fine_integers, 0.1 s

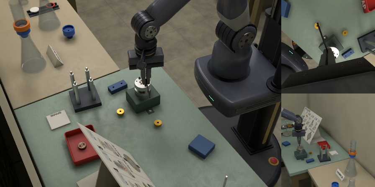R 416 35 137, 0 1 -100, 97 -23 0, 3. Base. Camera 741 886 1009, -24 -66 -72, -93 36 -2
41589,3533,13692,-24569,-19539,-105,348,0,0,0

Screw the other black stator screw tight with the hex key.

41944,3308,13560,-28597,-12878,8,0,-1,3,-3
